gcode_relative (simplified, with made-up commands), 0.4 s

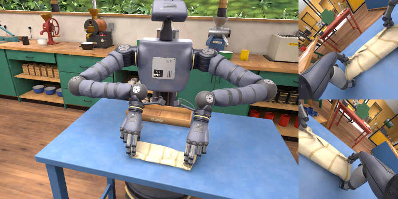R 533 -70 17, 7 0 -100, 99 -7 7, 73, tips 15 2 125, 24 91 125, 6 91 125, -10 40 66, -21 39 60. L 556 150 17, 6 -2 -100, -98 21 -6, 55, tips 15 -12 124, 23 -82 125, 7 -83 125, -10 -40 66, -21 -40 59. Base. Camera 1195 75 533, -90 -12 -42, -15 99 2

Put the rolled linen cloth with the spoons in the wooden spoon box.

T1 G91 G1 X0.0 Y0.0 Z0.0 A0.0 B0.0 C0.0 S73.0
T2 G91 G1 X-0.2 Y-0.4 Z-1.8 A0.4 B-0.2 C-0.2 S54.5
T2 M100 (thumb) -1.0 0.5 0.0
T2 M100 (index) 0.0 -0.2 1.0
T2 M100 (middle) 0.0 -0.1 0.0
